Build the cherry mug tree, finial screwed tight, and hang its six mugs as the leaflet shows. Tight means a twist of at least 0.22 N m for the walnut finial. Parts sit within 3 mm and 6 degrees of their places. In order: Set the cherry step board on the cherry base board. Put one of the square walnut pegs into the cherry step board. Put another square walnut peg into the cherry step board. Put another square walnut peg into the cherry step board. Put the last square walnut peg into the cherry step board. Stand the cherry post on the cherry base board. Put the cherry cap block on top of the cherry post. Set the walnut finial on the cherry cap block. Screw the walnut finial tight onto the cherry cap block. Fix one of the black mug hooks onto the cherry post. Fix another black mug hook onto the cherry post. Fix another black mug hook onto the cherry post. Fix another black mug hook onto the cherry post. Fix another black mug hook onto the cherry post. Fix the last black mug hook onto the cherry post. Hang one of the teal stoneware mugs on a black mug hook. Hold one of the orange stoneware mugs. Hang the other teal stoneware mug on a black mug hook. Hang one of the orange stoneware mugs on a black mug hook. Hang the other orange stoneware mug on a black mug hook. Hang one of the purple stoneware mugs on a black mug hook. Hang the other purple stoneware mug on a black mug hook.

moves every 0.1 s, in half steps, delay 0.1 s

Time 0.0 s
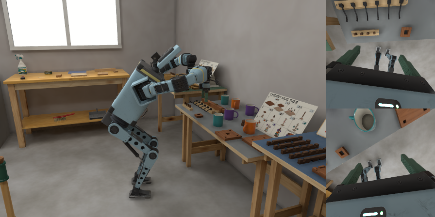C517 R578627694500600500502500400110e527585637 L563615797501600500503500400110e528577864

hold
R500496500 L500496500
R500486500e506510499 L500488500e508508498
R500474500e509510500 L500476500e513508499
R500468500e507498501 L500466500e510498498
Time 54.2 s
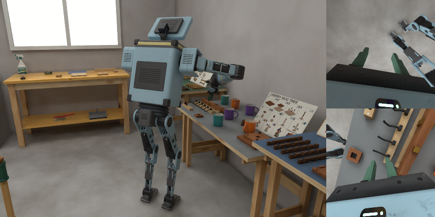C517 R600652781482596521554492584027e634577699 L485648789500600500506500400066e419579826

R425512584493456486500
R424512582494454487500e458514626
R424512582496454486500e447508622
R425512584495454485500e435508619
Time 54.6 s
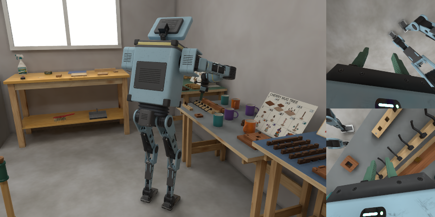C517 R583654800487599510521493597027e625581727 L485648789500600500506500400066e419579826

R425512584495454485500e421506614
R425512584494454487500e412504608
R426512583494456487500
R435518573496460486500
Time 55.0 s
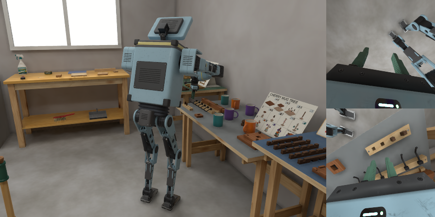C517 R567657818495600502486497599027e605582751 L485648789500600500506500400066e419579826

R447522560498468490500
R469536537499482494500
R489546514501492497500
R501532502
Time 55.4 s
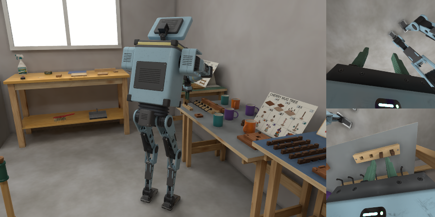C517 R559664827500600500469500595027e590586760 L485648789500600500506500400066e419579826

hold
hold
hold
R500502500
hold
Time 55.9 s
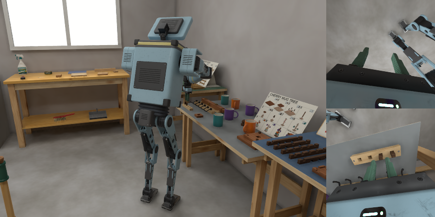C517 R559665827500600500469500595027e590587760 L485648789501600500506500400066e419579826

R500500500
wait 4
R499500503
hold
hold
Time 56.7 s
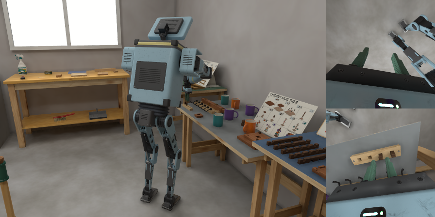C517 R559665827500600500469500595027e590587760 L485648789500600500506500400066e419579826

hold
R498520501
R498540501
R498538501
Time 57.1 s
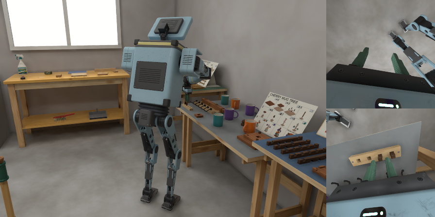C517 R558670828500600500469500595027e588589760 L485648789500600500506500400066e419579826

R500522500
R500510500
hold
hold
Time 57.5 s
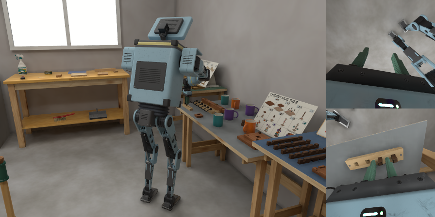C517 R559673828500600500469500595027e586591760 L485648789500600500506500400066e419579826

R498500501500500500473
hold
R500500500
hold
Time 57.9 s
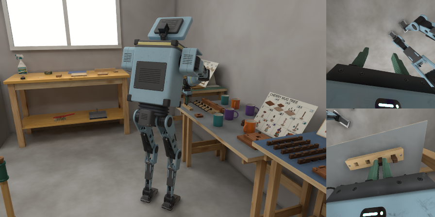C517 R558673828500600500469500595011e586591760 L485648789500600500506500400066e419579826

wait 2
R501486502
R500472500
R500456500e518470505
R503448496500502500500e525466501
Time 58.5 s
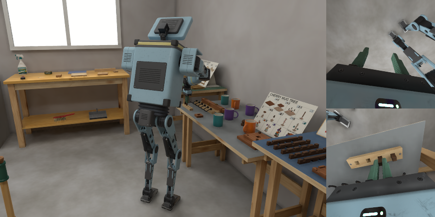C517 R558669827500600500469500595011e589588760 L485648789500600500506500400066e419579826

R517460481498506501500
R533482458498512501500
R556488432500520500500
R571484411500524500500
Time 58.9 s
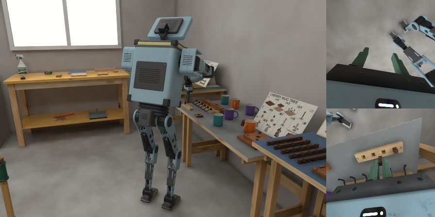C517 R564662821500600500476500597011e602584753 L485648789501600500506500400066e419579826

R576482404498526501500e597480419
R576482404498528501500e585478413
R578484403498528501500e577480406
R578484403498528501500
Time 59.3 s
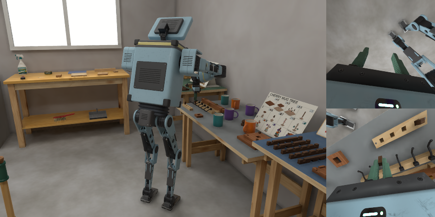C517 R580658801500600501496499600011e621580734 L485648789501600500506500400066e419579826

R577486402498528501500
R576482407499526498500
R560488425497520499500
R541492447498514501500
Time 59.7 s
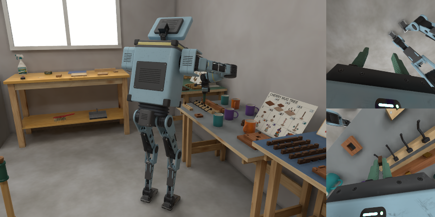C517 R597654780500600500516499599011e632576712 L485648789501600500506500400066e419579826

R522496472500508500500
hold
hold
hold
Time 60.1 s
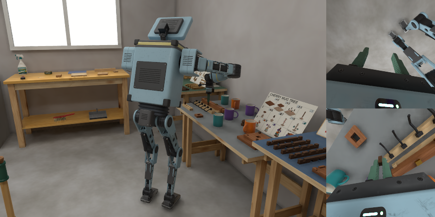C517 R601653775500600500521500598011e633575708 L485648789500600500506500400066e419579826

B500500499
B498497494
B495492486
B491486476
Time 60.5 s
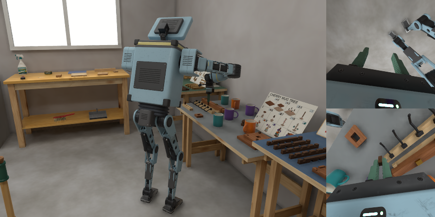C517 R602653773500600500522500597011e634575704 L486648788501600500504500400066e422579826

B488480466
B484475457
B482472450
B480469445
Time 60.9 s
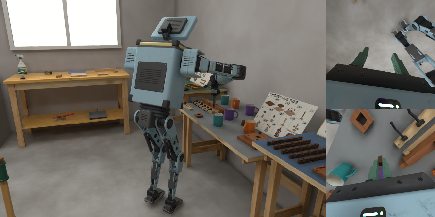C517 R614654751500600500533500594011e638575675 L500648779501600500493500400066e443579823

B478467442
B477466441
B478467441
B479468443
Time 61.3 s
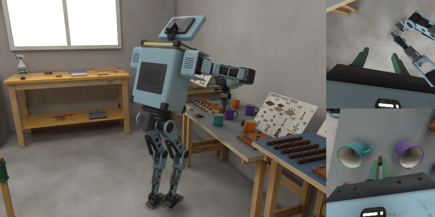C517 R627654712500600500550500587011e637575634 L520648761500600500476500403066e472579815

B480470447
B482473452
B485477459
B489482468
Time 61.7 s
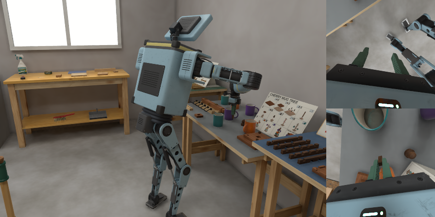C517 R633653678500600500563500578011e630575600 L535648742500600500461500408066e495579804

R499500503498500501500 B492488478
B496493488
hold
hold
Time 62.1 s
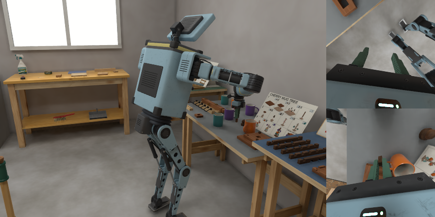C517 R633653664500600500567500574011e628575591 L539648735501600500455501411066e501579800

R501500502
hold
hold
R516500482500506500500
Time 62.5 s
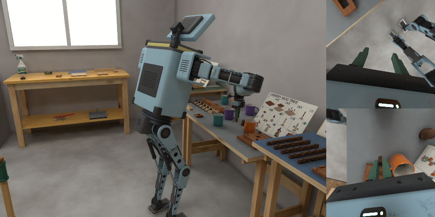C517 R633653665500600500567500574011e628575591 L539648735501600500455500411066e501579800

R534500460500512500500
R552500436500520500500
R566500420500526500500
R574500412500528500500
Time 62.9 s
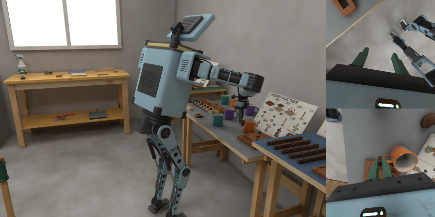C517 R642653655500600500575500566011e624573581 L539648735501600500455500411066e501579800

R575500411500528500500
R575502411499528498500e481484460
R575502410499528498500e485484467
R574502412500528500500
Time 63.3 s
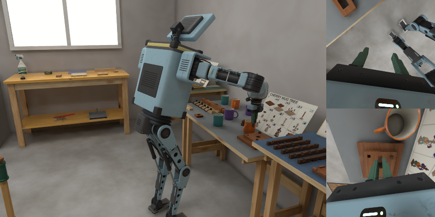C517 R658654635500600500587500548011e620570572 L539648735501600500455500411066e501579800

R571504416500526500500
R557512433500520500500
R540522454499514498500
R520534477499508498500
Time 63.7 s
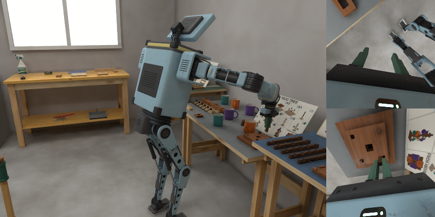C517 R672656618499600500595500532011e619571570 L539648735501600500455500411066e501579800

R506538493
R499524498
hold
R500500500
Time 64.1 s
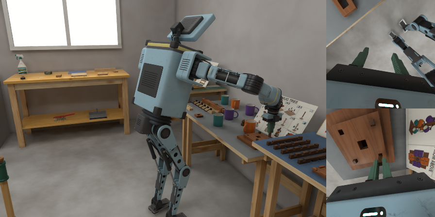C517 R674662616500600500595500530011e619573572 L539648735501600500455500411066e501579800

hold
hold
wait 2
R501506502
R499512503
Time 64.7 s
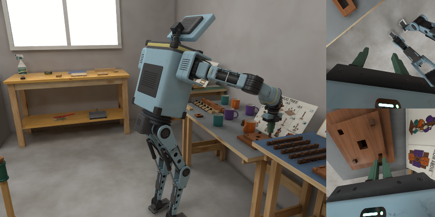C517 R674662616500600500595500530011e620573572 L539648735501600500455500411066e501579800

R499514503
R498512501
R500512500
R500512500
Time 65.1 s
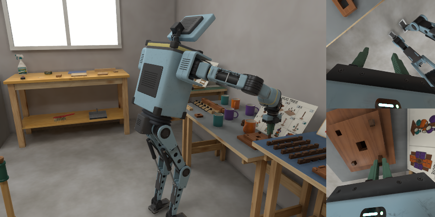C517 R674665617500600500595500530011e620575573 L539648735501600500455500411066e501579800

R500508500
hold
hold
R500512500
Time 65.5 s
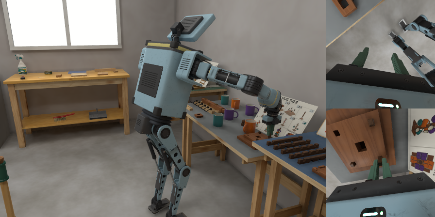C517 R674666617500600500595500530011e620575573 L539648735501600500455500411066e501579800

R500526500
R500532500
R500530500
R499520498
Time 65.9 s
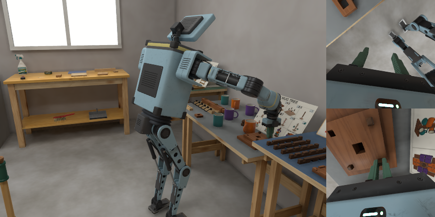C517 R674672617500600500595500530011e621578576 L539648735501600500455500411066e501579800

hold
hold
R502502499500500500516
hold
hold
